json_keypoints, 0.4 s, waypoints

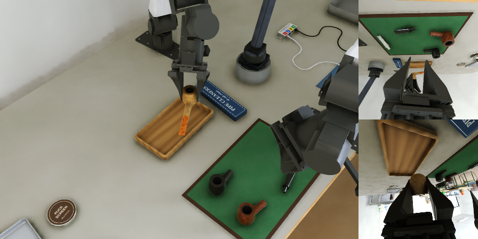R 263 -28 94, 53 29 -79, -48 88 0, 36. L 320 278 126, -2 -51 -86, 96 -24 12, 35. Camera 782 394 772, -49 -44 -75, -63 78 -4
{"right": {"points": [199.4, -63.4, 188.9, 276.8, -53.0, 93.6, 249.6, -3.6, 93.6]}, "left": {"points": [321.4, 339.2, 228.7, 346.2, 271.1, 129.0, 292.9, 284.1, 122.3]}}

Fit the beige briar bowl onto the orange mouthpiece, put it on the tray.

{"right": {"points": [186.5, -68.1, 159.0, 263.5, -74.0, 63.5, 250.2, -23.9, 63.7]}, "left": {"points": [321.3, 339.9, 227.7, 346.0, 271.9, 128.1, 292.7, 284.9, 121.3]}}
